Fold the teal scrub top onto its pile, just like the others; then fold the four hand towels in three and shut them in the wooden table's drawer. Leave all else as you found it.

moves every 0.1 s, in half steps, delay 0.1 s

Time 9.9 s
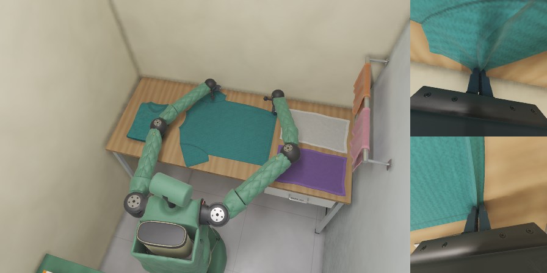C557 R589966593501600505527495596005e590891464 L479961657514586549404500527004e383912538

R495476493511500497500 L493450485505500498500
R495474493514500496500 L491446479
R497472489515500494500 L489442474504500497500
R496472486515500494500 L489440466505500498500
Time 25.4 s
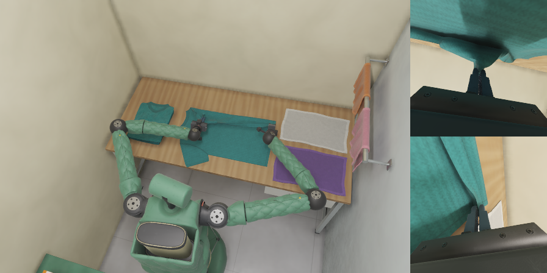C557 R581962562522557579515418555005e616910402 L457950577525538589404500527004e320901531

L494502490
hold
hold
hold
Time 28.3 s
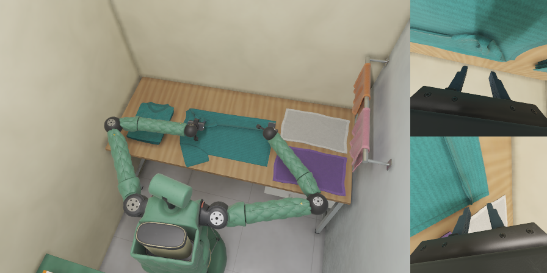C557 R576944545518576563520435573041e617908395 L453937564521563575404500527050e316887527

R497490494 L497492496497500501500
hold
hold
hold
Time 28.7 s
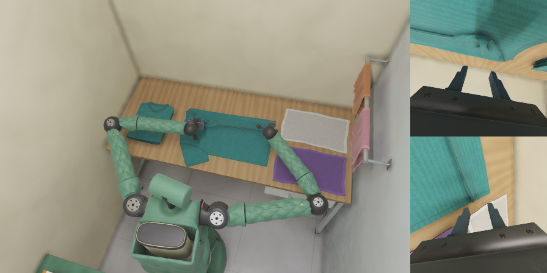C557 R576943544517577562520436574041e617908395 L453936563521565574404500527050e316887527

hold
R497496496 L497498501
R496496495499500502500 L499498502499502502500
R495496493497500501500 L502498505498506504500
R494496490497500501500 L503496511499510506500
R493498485495500502500 L503498515497514510500
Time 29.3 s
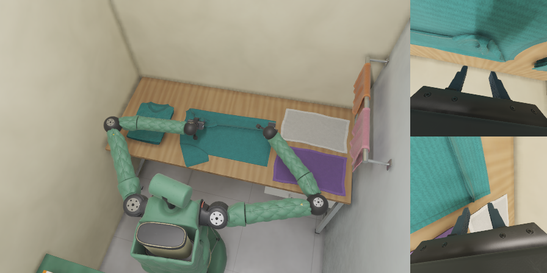C557 R575943543517577561521437575041e617908394 L453936565522566572405498530050e316887527

R492498482493500501500 L505500516494516511497
R491498479493500501500 L506500522493518512500e506494501
R488498475492500502500 L507500524492522514500
R488498473491500504500 L511500526493526517500
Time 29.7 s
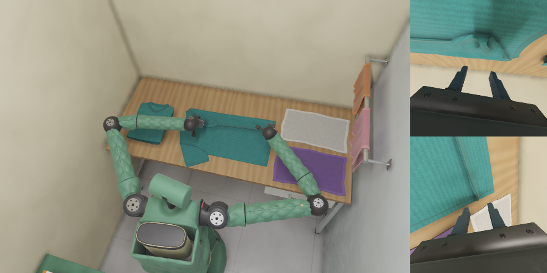C557 R573944539516581556521441578041e617909393 L455937570525572565411490545047e316885526

R486498472489500503500 L511502526493528517500
R487498470489500503500 L510502528490528518500
R487498470489500503497 L507504529490528518497
R487498470489500503497 L509504525492528519500e523500508
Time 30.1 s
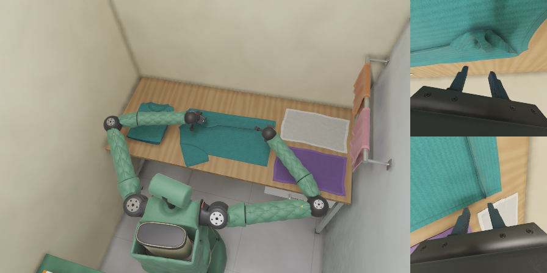C557 R571944533514586550523448583041e617909392 L458938577528579554424483563044e318885527

R485498469489500503500 L507504524492528519500e529498509
R487498470489500503500 L505504523492528519500
R486498472489500503500 L505504523492528519497
R484498471489500503500 L505506523492528519500
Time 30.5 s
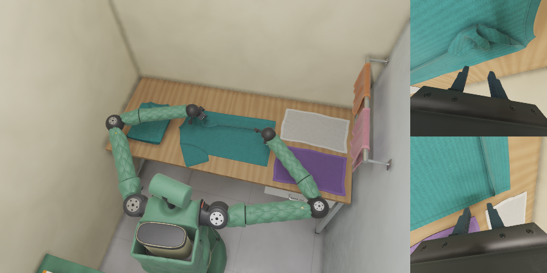C557 R569944527512589544524455586038e617910390 L459939582526586545440478577041e322884528

R485498469489500503500 L505506521492528519500
R487498470490500501500 L503506520491528520500
R487498470490500501500e500492500 L503504520491528520500
R487498470489500503500 L504506518492528519500e543508512
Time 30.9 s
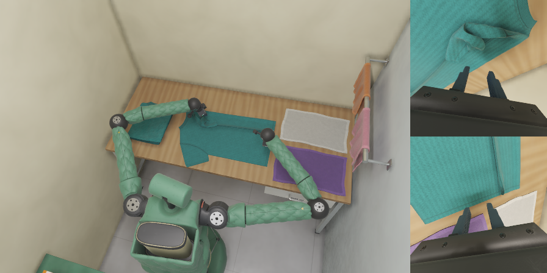C557 R566945521511592537524462589038e617910389 L461941587522592533462477589041e329885530

R487496470489500503500 L501506519492528519496e548506513
R485498469489500503500 L502506517492528519500e548510513
R485498469489500503500 L500508516492528519495e548514513
R486496472489500503500 L500508516492528519500e551512512
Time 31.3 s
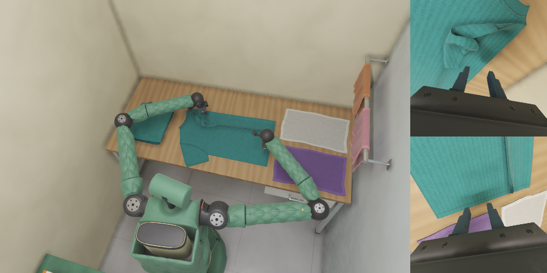C557 R564945514508596528525471592038e617910388 L462944591513597521488480597036e336886532

R486496472489500503500 L499506515492526519500
R485498469489500503500 L500508513491526516500
R487498470489500503500 L498510512492522514500
R485498469489500503500 L500514513492516510500
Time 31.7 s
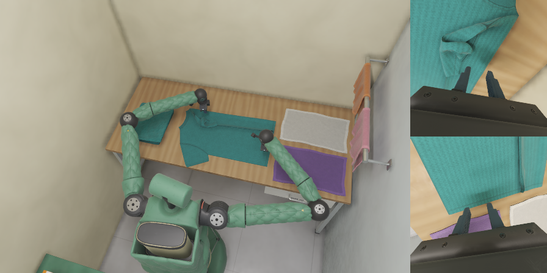C557 R561945508506598520526479594038e617911387 L462946595505599513509487599036e344887534

R485498469489500503500 L500516512494512506500
R485498469489500503500 L500522512495510502500
R487496470489500503500 L501528510495508502500
R487496470489500503500 L500534509494508503500e532526508
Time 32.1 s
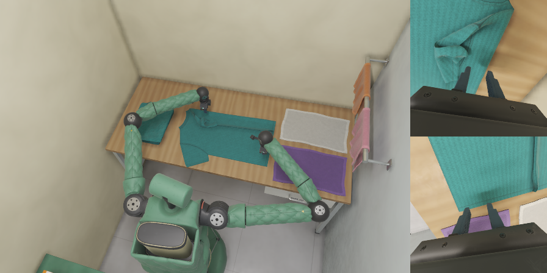C557 R559946502504599513526486595038e617911386 L462951598503600508516491598036e348892535

R487498470489500503497 L500534509494508503500
R488498473492500502500 L501534507495508502500
R487496474492500502500 L499534506495508502500
R489496478492500502500 L498528504497506501500
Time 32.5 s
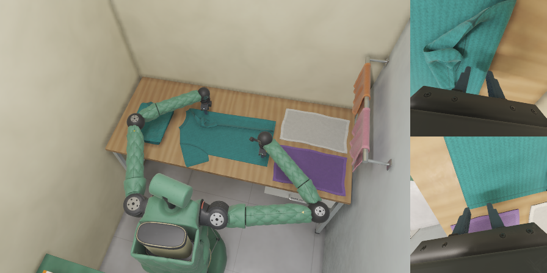C557 R557946496502600506527494596038e617912385 L463959600501600503523497597036e351896537

R490496481492500502500 L499524502497504501500
R491498484495500502500 L499520502497504501500
R493498487496500500500 L499514502497504501500
R496496491497500501500 L497506501
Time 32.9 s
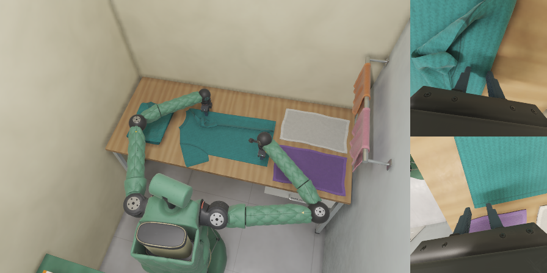C557 R555946492501600501527499596035e617913385 L463965601500600500526500596036e352900537

R497496494 L498502499
L498500499
R496496498
hold
